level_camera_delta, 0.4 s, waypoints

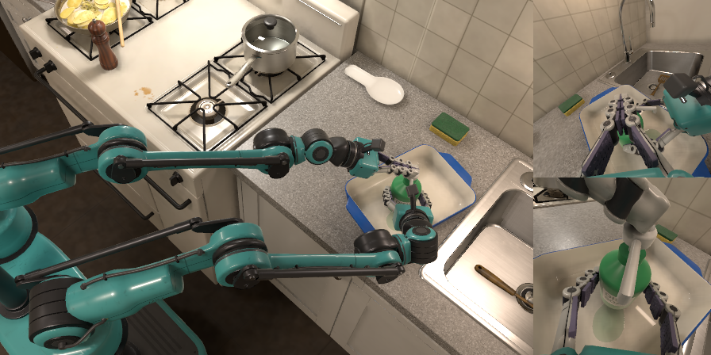R 365 1128 679, 11 54 83, 99 0 -13, 74. L 355 1018 680, 93 37 -1, -1 0 -100, 0. Camera 1192, 0 84 54, 100 0 0

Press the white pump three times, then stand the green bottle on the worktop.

R501500500500500500494 L478449518500500505500
